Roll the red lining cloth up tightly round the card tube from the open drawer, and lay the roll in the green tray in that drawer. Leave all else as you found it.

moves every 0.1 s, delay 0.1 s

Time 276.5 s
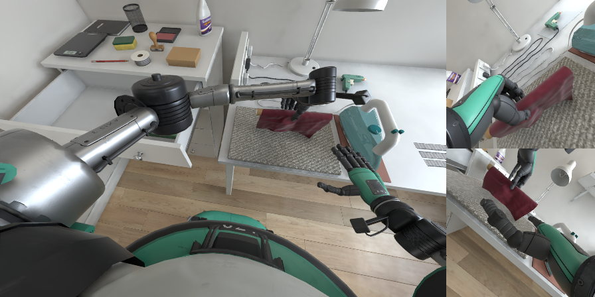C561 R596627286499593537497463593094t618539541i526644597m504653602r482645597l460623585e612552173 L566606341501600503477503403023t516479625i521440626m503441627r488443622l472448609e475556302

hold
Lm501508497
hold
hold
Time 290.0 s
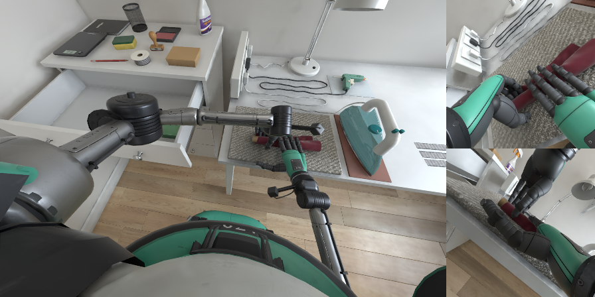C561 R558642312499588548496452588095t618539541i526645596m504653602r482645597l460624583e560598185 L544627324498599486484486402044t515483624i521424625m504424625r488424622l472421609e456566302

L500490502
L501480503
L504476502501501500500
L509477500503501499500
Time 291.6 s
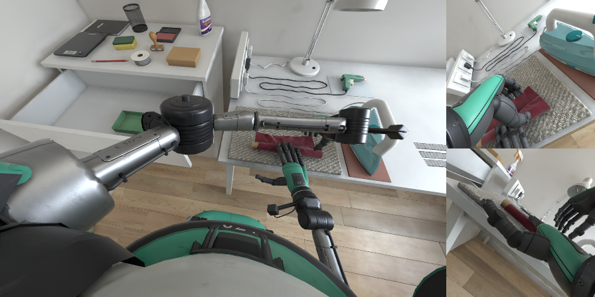C561 R556642299499588548497452588096t618539541i527646594m504654602r482646597l460623585e559591174 L583615315511599493480496402044t515483624i521424625m504424625r488424622l472421609e487561293

L509520495
L503518497
L500515498
L499513498
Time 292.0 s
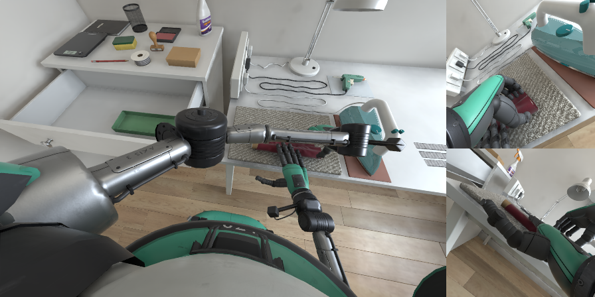C561 R556642299499588548497452588096t618539541i527646594m504654602r482646596l460623585e559590174 L588624313511599494480496402044t515483624i521424625m504424625r488424622l472421609e493564287

L499508497
L499504495
L499501495
L500500495
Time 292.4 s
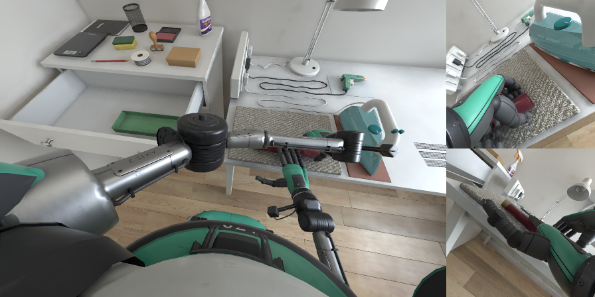C561 R556642299498588548497452588096t618539541i527646594m504654601r482646596l460623585e560590174 L588627311511599494480496402044t515483624i521424625m504424625r488424622l472421609e492566287

L500500497
hold
hold
hold
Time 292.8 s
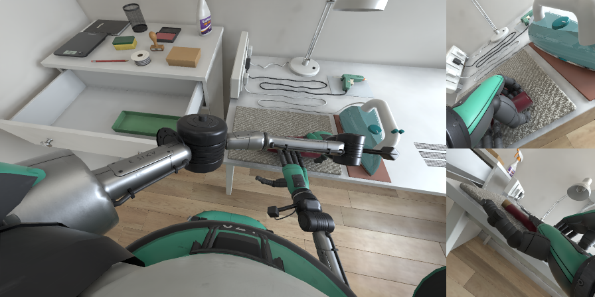C561 R556642299498588548496452588096t618539541i527646594m504654601r482646596l460623585e560590174 L588627310511599494480496402044t515483624i521424625m504424625r488424622l472421609e492566286

L499500498
L499500497
L500500497
L500500498
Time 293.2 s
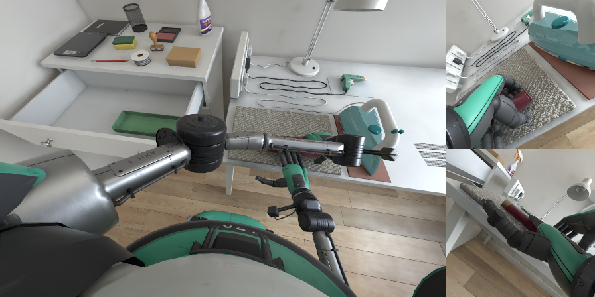C561 R556642299498588548497452588096t618539541i527646594m504654601r482646596l460623585e560590174 L587628309511599494480496402044t515483624i521424625m504424625r488424622l472421609e492566286

R500501500
R500502501 L500500501
R501502504 L500500503
R501502507 L501499504
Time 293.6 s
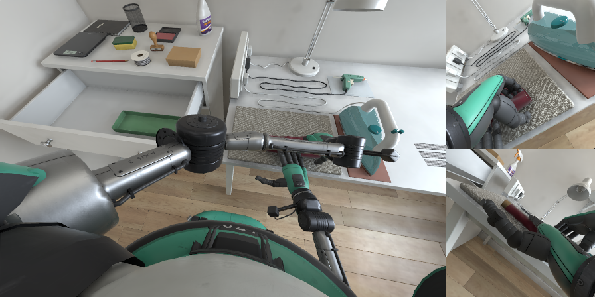C561 R556642299499588548497452588096t618539541i527646594m504654601r482646596l460623585e560591174 L587628309511599494480496402044t515483624i521424625m504424625r488424622l472421609e492566286

R502502508 L501499505
R502502508 L501500505
R501502508 L501500505
R501502508 L501500505i500501500
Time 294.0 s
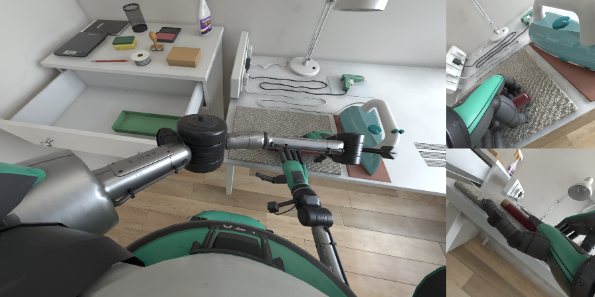C561 R557642303499588548497452588095t618539541i527645595m504654602r482646597l460624584e559593177 L588628311511599494480496402044t515483624i521424625m504424625r488424622l472421609e492566286

R501502508 L501499505
R501502509 L500500505
R501502509 L500500505
R502502510 L501500505
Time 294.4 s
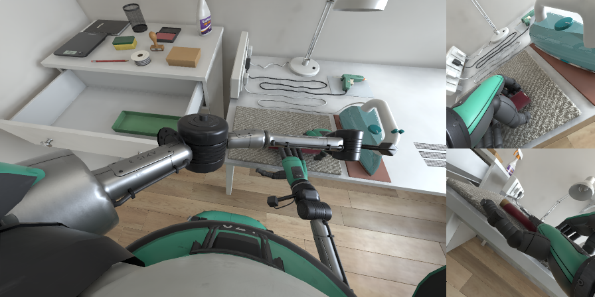C561 R557642307499588548497452588095t618539541i526645595m504654602r482645597l460625583e559595181 L588627313511599494480496402044t515483624i521424625m504424625r488424622l472421609e493565286

R502503510 L501499505
R501503510 L501499505
R501503509 L501499505
R501503509 L501500504
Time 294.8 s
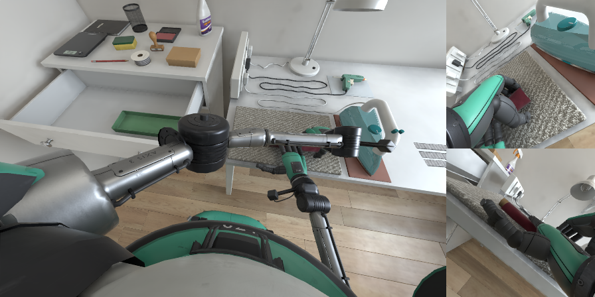C561 R558643311499588548497452588095t618539541i526645595m504654602r482645597l460625583e560597185 L588627315511599494480496402044t515483624i521424625m504424625r488424622l472421609e494565286

R501502506 L500500503
hold
hold
hold
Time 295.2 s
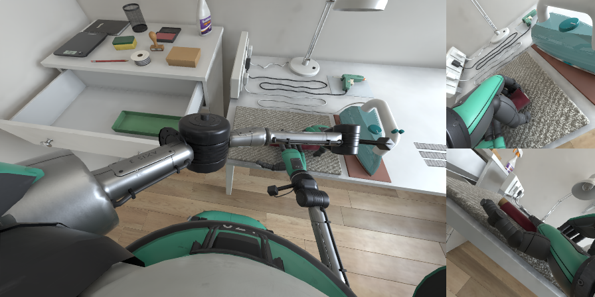C561 R558643313499588548497452588095t618539541i526645595m504654602r482645597l460625583e560598186 L589627316511599494480496402044t515483624i521424625m504424625r488424622l472421609e494564286

R499502495 L500500498
R498502491 L499500495e499498502
R498501489 L499500494
R498501489 L499499495
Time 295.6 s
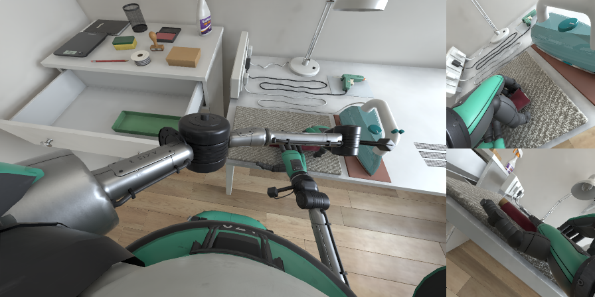C561 R558643311499588548497452588095t618539541i526645595m504654602r482645597l460624583e560597184 L588627315511599494480496402044t515483624i521424625m504424625r488424622l472421609e493564286

R498502489 L499500495
R498502489 L499500495
R498501489 L499500495
R499501489 L499500495
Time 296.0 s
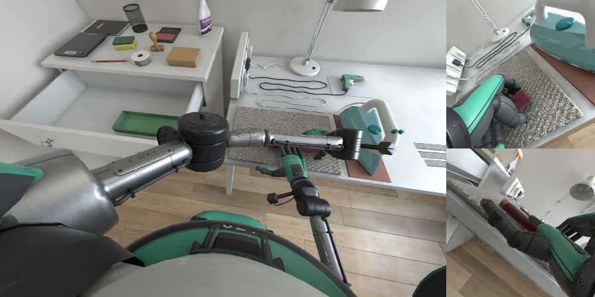C561 R557642307499588548497452588095t618539541i526645595m504654602r482645597l460625583e560595180 L588627313512599494480496402044t515483624i521424625m504424625r488424622l472421609e493565287

R499501488 L499500495
R498502487 L499500495
R498502487 L500500495
R498502487 L500500495
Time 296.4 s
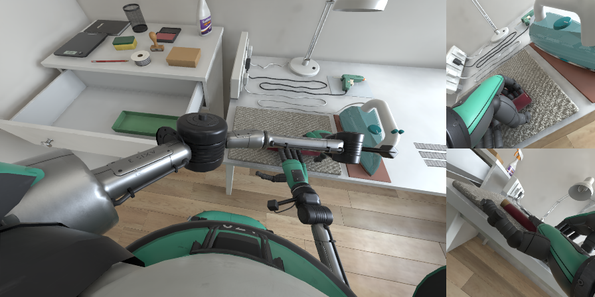C561 R556642302499588548496452588095t618539541i527646594m504654602r482646597l460624584e559592175 L587627311511599494480496402044t515483624i521424625m504424625r488424622l472421609e492565287

R498501487 L500500494
R498501487 L499500495
R499502492
R500502497
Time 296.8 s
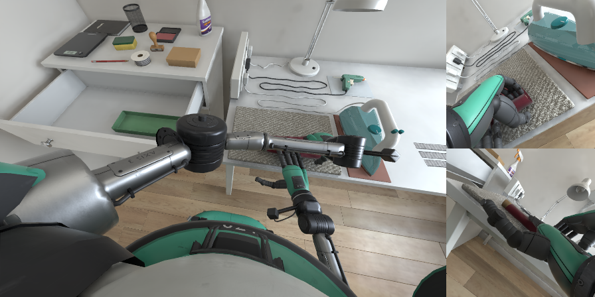C561 R555642297499588548496452588096t618539541i527645595m504654601r482647596l460623585e559589172 L587627308511599494480496402044t515483624i521424625m504424625r488424622l472421609e492566287

L500500500
hold
hold
R501502502 L500500502
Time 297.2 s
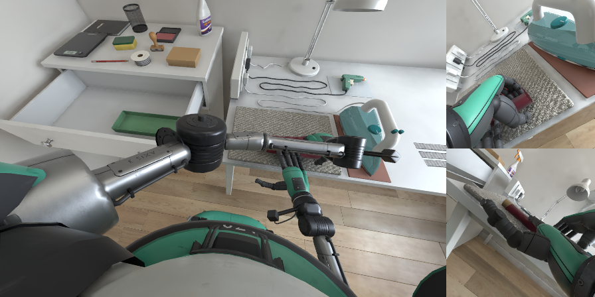C561 R555642296499588548496452588096t618539541i527645595m504655601r482647596l460623585e560589172 L587627308511599494480496402044t515483624i521424625m504424625r488424622l472421609e492566287

R501502505 L501501505
R501502507 L501501507
R502501508 L501500507
R502501509 L501499507
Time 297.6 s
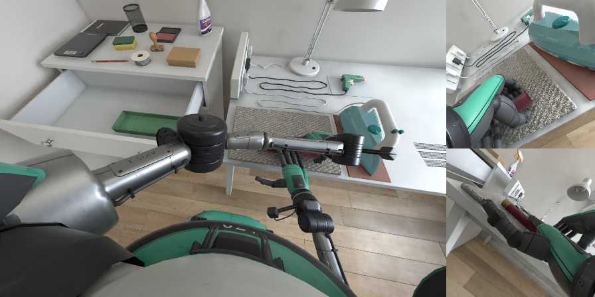C561 R556642299498588548496452588096t618539541i527646594m504654601r482646596l460623585e560591174 L588628311511599494480496402044t515483624i521424625m504424625r488424622l472421609e492566286

R502502510 L501499506
R502502511 L501499506
R502502511 L501500507
R502502511 L501500507
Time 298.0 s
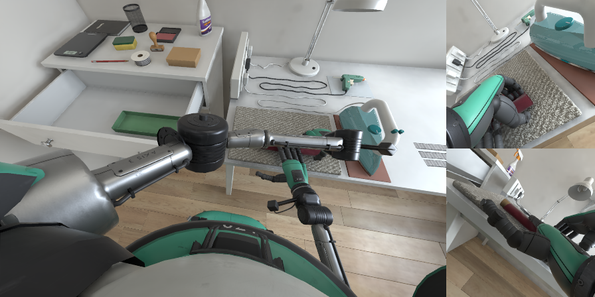C561 R557642304499588548496452588095t618539541i527646594m504654602r482646597l460625583e560593178 L588627314511599494480496402044t515483624i521424625m504424625r488424622l472421609e493565286

R501502510 L501499506
R500502506 L501499504
hold
L500500500
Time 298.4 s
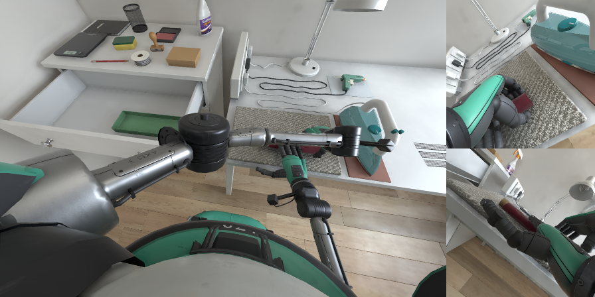C561 R557642307499588548497452588095t618539541i526645595m504654602r482645597l460625583e560595181 L588627315511599494480496402044t515483624i521424625m504424625r488424622l472421609e493564286

hold
hold
L500496501
L500489503
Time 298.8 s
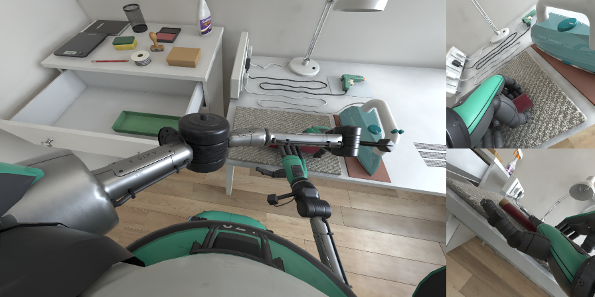C561 R557642307499588548497452588095t618539541i526645595m504654602r482645597l460625583e560595181 L588627315511599494480496402044t515483624i521424625m504424625r488424622l472421609e493564286

R500502500 L499484505
R500502502 L498483507
R501502505 L494483509e493491511
R501502508e498505508 L491481511
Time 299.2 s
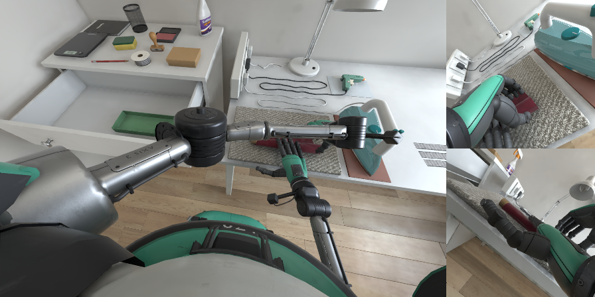C561 R557642308499588548497452588095t618539541i526645595m504654602r482645597l460625583e560596182 L587620318511599494480496402044t515483624i521424625m504424625r488424622l472421609e491561290

R501503510e498506510 L488480512
R501503510e500505510 L487481512
R502503509e501505510 L481485513499501501500
R502503509 L473489515499502503500
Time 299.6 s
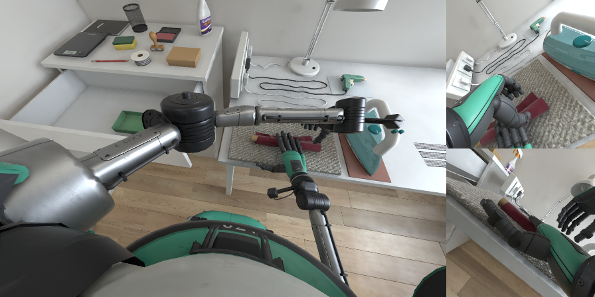C561 R558643313499588548497452588095t618539541i526645595m504654602r482645597l460625583e560598186 L581612324511599493480496402044t515483624i521424625m504424625r488424622l472421609e485559296

R501503510 L467494517498502503500e471495518
R501503510 L464495518498503504500e468493517
R501503510 L462496518498503504500e467495514
R502503510 L462496517497503504500e467496512
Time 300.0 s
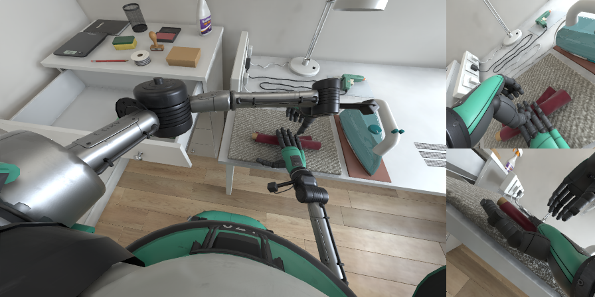C561 R559643317499588548497452588095t618539541i526644596m504654602r482645597l460625583e560600190 L565609331506599491476493403044t515483624i521424625m504424625r488424622l472421609e471557303

R501502507 L462496517497503504500e468496510
L462497517498503504500e469496508
L462496517498503504500
L462496517497503505500
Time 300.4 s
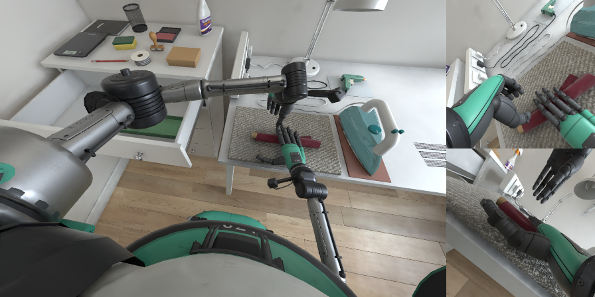C561 R559643319499588547496453588095t618539541i526644596m504654602r482645597l460624583e560601192 L548608338500599488472488405044t515483624i521424625m504424625r488424622l472421609e457555306

L472497513
L488499506
L498500501500501501500
hold
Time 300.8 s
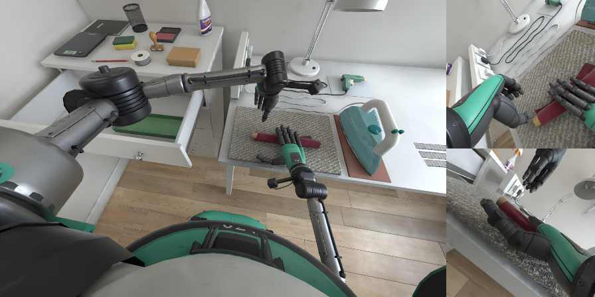C561 R559643319499588547497453588095t618539541i526644596m504654602r482645597l460624583e560601192 L541607341496599486470486406044t515483624i521424625m504424625r488424622l472421609e451555307

hold
R500502505
R501503510
R502503512e509504512
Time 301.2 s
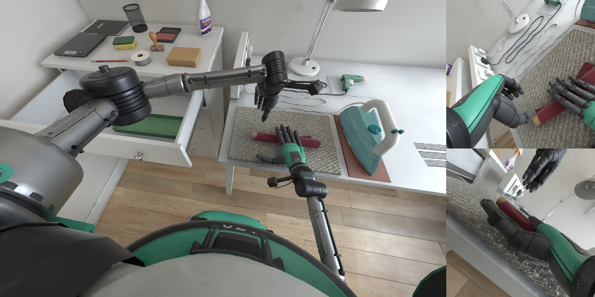C561 R559643321499588548496452588095t618539541i526644596m504654602r482645597l460624584e560601194 L541607341496599486470486406044t515483624i521424625m504424625r488424622l472421609e451554307

R502502512e512503512
R502502512
R502503513
R502503514e511503514 L500500500
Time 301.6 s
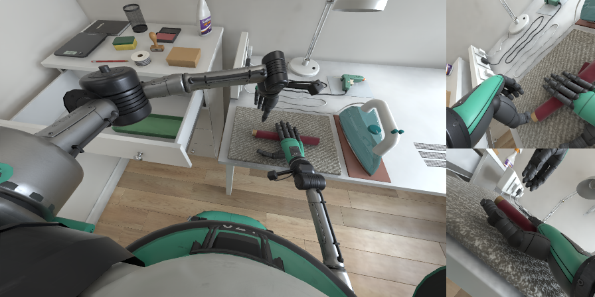C561 R560644327499588547496453588095t618539541i526644596m504654602r482645597l460624584e564603200 L541607341496599486470486406044t515483624i521424625m504424625r488424622l472421609e451554307

R502503515e516502515
R502503515e514502515
R502503514e509502514
R501503508e504501509
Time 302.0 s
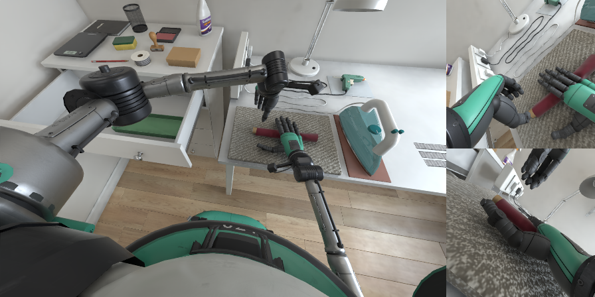C561 R561644333499588547496453588094t618539541i526644597m504654602r482645597l460624584e569604206 L541607341496599486470486406044t515483624i521424625m504424625r488424622l472421609e451554307

Re501500503
hold
hold
R500503504
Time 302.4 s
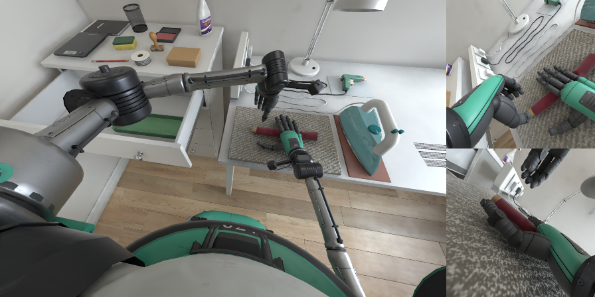C561 R562644334499588547496453588094t618539541i526644597m504654602r482645597l460624584e569604207 L541607341496599486470486406044t515483624i521424625m504424625r488424622l472421609e451554307

R501503507
R501503508
R501503508
hold
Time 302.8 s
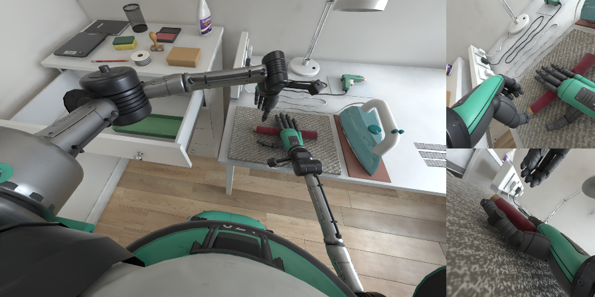C561 R562644337499588547496453588094t618539541i526644597m504654602r482645597l460624585e570604210 L541607341496599486470486406044t515483624i521424625m504424625r488424622l472421609e451554307

R500502501
hold
hold
R500497499 Lt500502500i500497500m500498500r500497500l500498500
R500491498
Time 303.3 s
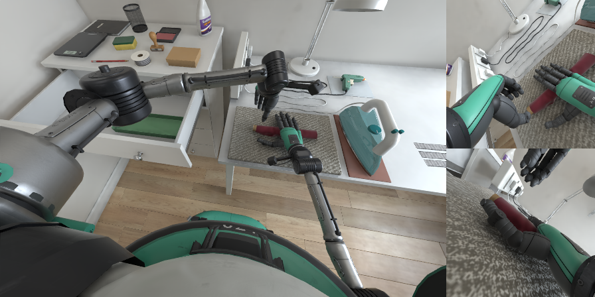C561 R562644338499588547496453588094t618539541i526644597m504654602r482645597l460623585e570604210 L541607341496599486470486406044t515483624i521424625m504424625r488424622l472421609e451554307

R501486495 L501500500
R504485488 L503500499
R510485475 L510501497502499499500
R516484463 L517502495504498499500
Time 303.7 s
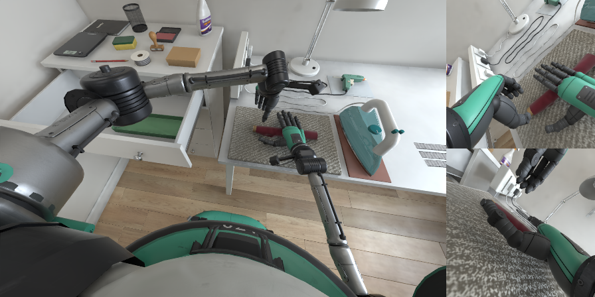C561 R564638334499588547497453588094t618539541i526644597m504654602r482645597l460623585e572603204 L542607341496599487471486405048t515484624i521422625m504422625r487421622l472420609e453555307

R520483456 L522502494506498499500
R520484455 L524503494506498498500
R521486457499500500500 L525504494506498498500e522500497
R523489460498500500500 L525504494506497498500
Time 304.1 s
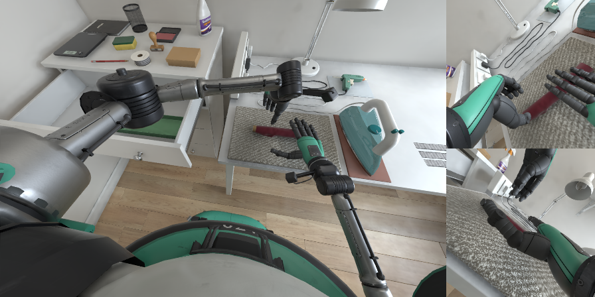C561 R572631315499588547497453588094t618539541i526644597m504654602r482645597l460623585e581594185 L551608339499600494473494404048t515484624i521422625m504422625r487421622l472420609e462556306

R526493465496500500500 L525503494506497498500
R528496468495500500500 L524504494506498498500
R528498469494500500500 L521506495506498499500
R528498470494500500500 L517509496505498499500
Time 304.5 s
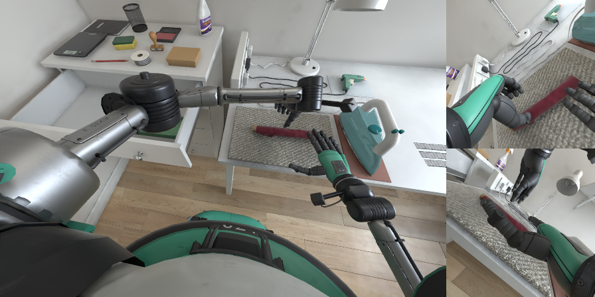C561 R583629299499591542497458591094t618539541i526644597m504654602r482645597l460623585e592579173 L562610337501600503477503403048t515484624i521422625m504422625r487421622l472420609e472557303

R529498470494500499500 L509514498
R526498472495500499500 L503517499
R515498483 L500512500
R505499495
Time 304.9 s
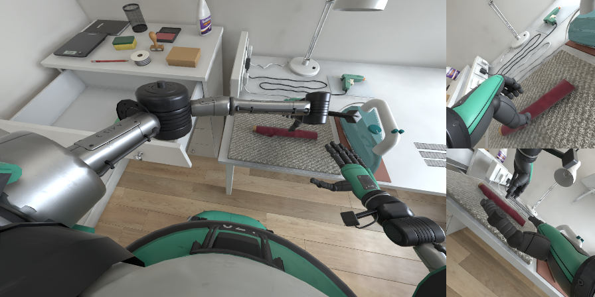C561 R594628287499594535497465594094t618539541i526644597m504654602r482645597l460623585e600564168 L566616336501600506478506403048t515484624i521422625m504422625r487421622l472420609e475559300

R501500500
hold
L500501499
L499506498
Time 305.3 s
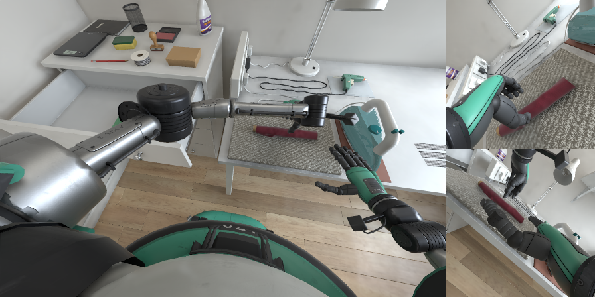C561 R595628286499594535497465594094t618539541i526644597m504654602r482645597l460623585e601564168 L566617336502600506478507403048t515484624i521422625m504422625r487421622l472420609e475560300

L498512497e498502500
L497514498e498503499
L498514499500501500500
L499512499
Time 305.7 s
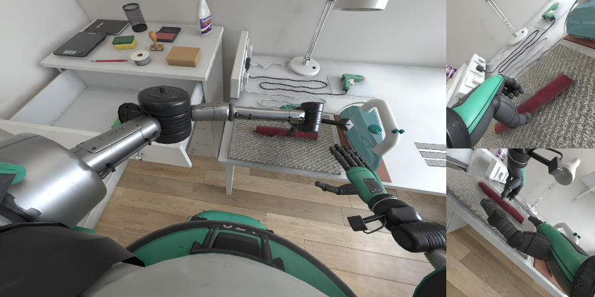C561 R595628286499594535497465594094t618539541i526644597m504654602r482645597l460623585e601564167 L565622336502600506478507403048t515484624i521422625m504422625r487421622l472420609e474561300

L499512499e500510495
L500512499e501512494
L500512499e501510494
Le501506496
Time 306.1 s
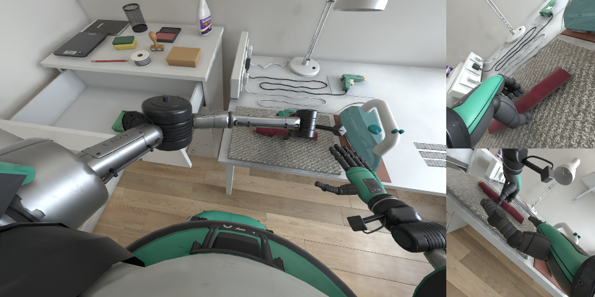C561 R595628286499594535497465594094t618539541i526644597m504654602r482645597l460623585e600564168 L565628335502600506478506403048t515484624i521422625m504422625r487421622l472420609e475565297

hold
L500500500
hold
Lt500497500i500503500m500503500r500503500l500504500
Lt500495500i500505500m500505500r500505500l500506500
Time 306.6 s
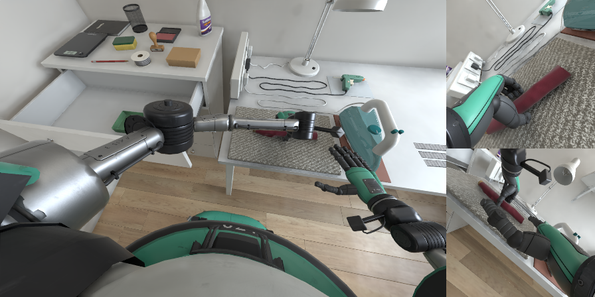C561 R595628286499594535497465594094t618539541i526644597m504654602r482645597l460623585e600564168 L565629335502600506478507403047t515484624i521422625m504422625r487421622l472420609e475566297

Lr500505500l500506500
Lt500496500i500505500m500505500r500506500l500506500
Lt500497500i500504500m500505500r500506500l500506500
Lt500497500i500504500m500505500r500506500l500506500
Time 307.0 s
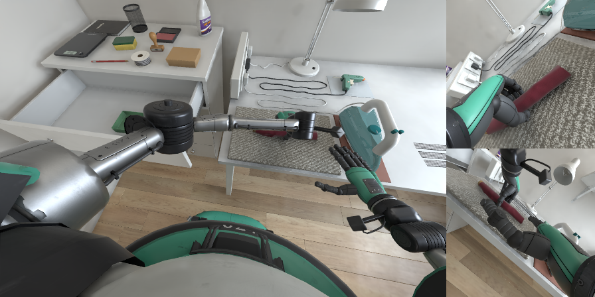C561 R595628287499594535497465594094t618539541i526644597m504654602r482645597l460623585e601564168 L565629335502600506478507403035t515479624i521429625m504429625r488429622l472429609e475566297

Lt500497500i500504500m500505500r500506500l500505500
Lt500496500i500504500m500505500r500506500l500505500
Li500504500m500505500r500506500l500505500
Lt500496500i500504500m500505500r500506500l500505500
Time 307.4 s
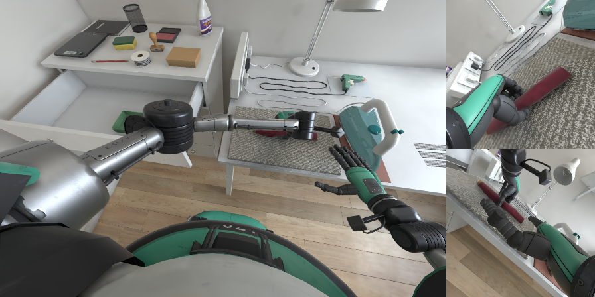C561 R595628287499594535497465594094t618539541i526644597m504654602r482645597l460623585e600564168 L565629335502600506478507403026t515475624i521433625m504435625r487436622l472435609e475566297

Lt500496500i500504500m500505500r500506500l500505500
Lt500495500i500505500m500505500r500506499l500505500
Lt500498500i500505500m500506500r500507499l500505500
Li500506500m500506500r500507499l500505500
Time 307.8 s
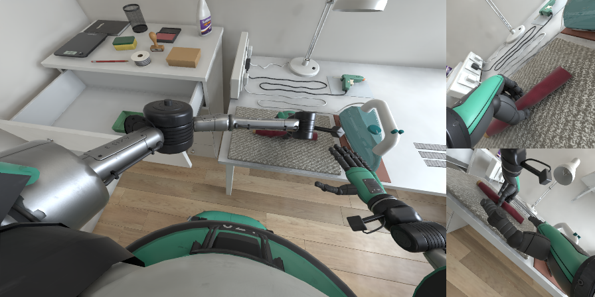C561 R595628287499594535497465594094t618539541i526644597m504654602r482645597l460623585e601564168 L565628336502600506478507403024t515477625i521437626m504439626r487441622l472442609e475566297

Li500506499m500507499r500507499l500505500
Li500507499m500508499r501507499l500505500
Li500507499m500508499r501501499l501505500
Lt499494499m500508499r501500499l501505500
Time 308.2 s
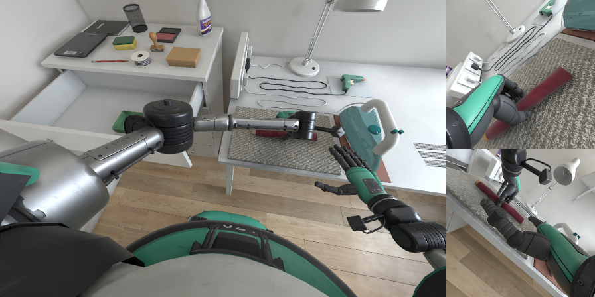C561 R595628287499594535497465594094t618539541i526644597m504654602r482645597l460623585e601564168 L565628336502600506478507403024t516481626i521441626m503444627r487445622l472448609e475566297

Li500507499m501503498
Lt499485498i500505498m501505497l500501500
Lt500480497i499507498m501506497r500501500l500499500
Lt500476495i499509497m500508497
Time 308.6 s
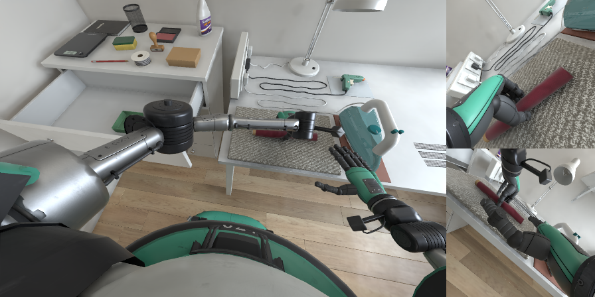C561 R595628287499594535497465594094t618539541i526644597m504654602r482645597l460623585e601564168 L565628335502600506478507403023t516481626i522442626m504444627r488445621l473450609e475566297

hold
Lt500477495r500502499
hold
hold
Ll500501500
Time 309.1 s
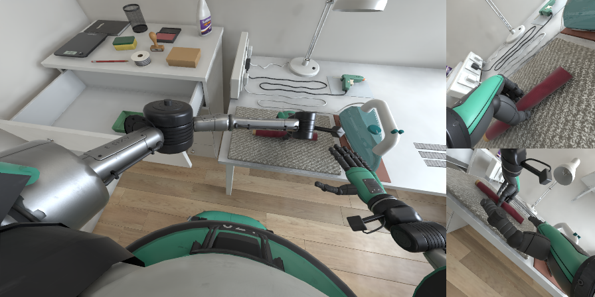C561 R595628287499594535497465594094t618539541i526644597m504654602r482645597l460623585e601564168 L565628335502600506478507403023t516480625i521441627m503443627r487444622l473450609e475566297

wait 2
L499500500
L499498500
L499493500499500500500
L498486500498500500500i499511496
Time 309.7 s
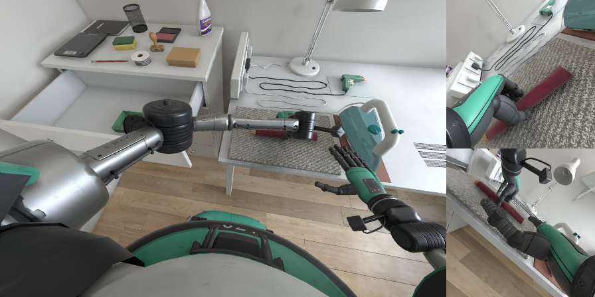C561 R595628286499594535497465594094t618539541i526644597m504654602r482645597l460623585e600564168 L565627335502600506478506403023t516480625i521441627m503443627r487444622l473451609e474566297

L496479499495500501500
L492474498493500502500
L484471498492500502500
L477469499491501502500e479487513
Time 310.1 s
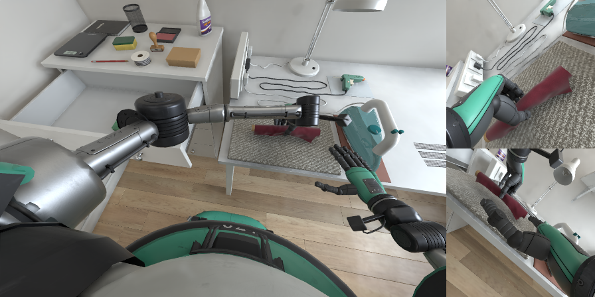C561 R595628287499594535497465594094t618539541i526644597m504654602r482645597l460623585e600564168 L561617334500600497477497403023t516480625i521441626m503443627r487445622l473451609e470563301

L468469501492501502500e470487514
L459470503494500502500e463489512
L453476505495500501500e457493508
L450482507496500501500e454495504
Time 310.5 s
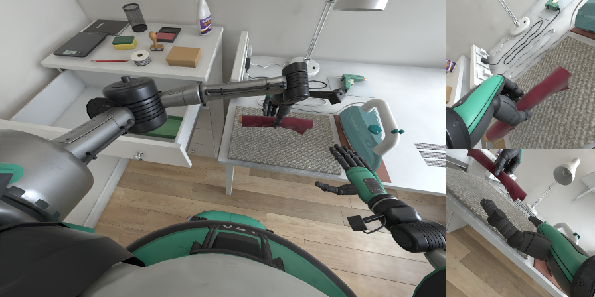C561 R595628286499594535497465594094t618539541i526644597m504654602r482645597l460623585e600564168 L544604335498599488477488403023t516480625i521441626m503443627r487445622l473451609e454558306

L447491508e451497500
L445496509e449498496
L444499510e449497492
L444500510e450496488
